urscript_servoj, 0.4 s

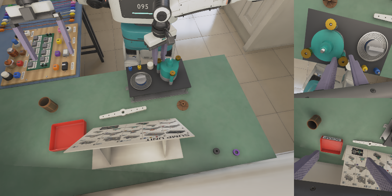R joints 151 75 -112 117 -72 91 -154, 418 -320 1124, 46 14 -88, -30 95 0, 128. L joints 130 29 -107 127 -59 74 124, 296 86 972, 0 0 -100, 59 -81 0, 32. Torso joints 304. Base. Camera 800 94 1572, -44 -7 -90, -9 100 -3
servoj([2.6334, 1.3107, -1.9487, 2.0359, -1.2517, 1.5801, -2.6952]) # right
rq_move(0) # right
servoj([2.2743, 0.5102, -1.8734, 2.2132, -1.0261, 1.2875, 2.1597]) # left
rq_move(191) # left
set_torso([0.304])
set_base([0.000, 0.000, 0.0000])

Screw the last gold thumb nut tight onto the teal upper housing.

servoj([2.6329, 1.3114, -1.9489, 2.0368, -1.2523, 1.5794, -2.6951]) # right
servoj([2.3231, 0.4973, -1.9214, 2.2138, -0.9969, 1.2474, 2.3712]) # left
rq_move(231) # left
set_base([0.000, 0.000, -0.0002])
